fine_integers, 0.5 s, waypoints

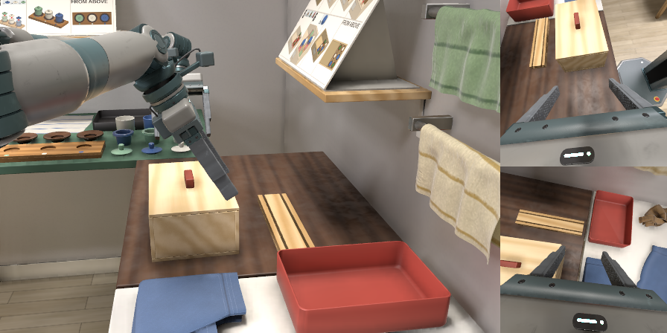R 589 -307 198, 50 0 -86, 0 -100 0, 90. L 547 179 143, 0 -61 -79, -100 0 0, 124. Base. Camera 476 -1122 532, 18 92 -35, 98 -19 0
58897,-30707,19808,30329,-54,8182,9046,54650,17887,14269,18357,-18467,6331,12381,0,0,0

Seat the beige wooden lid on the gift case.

59530,-38278,19759,30365,-42,8038,9046,54652,17862,14263,18378,-18486,6302,12381,-2,-40,1
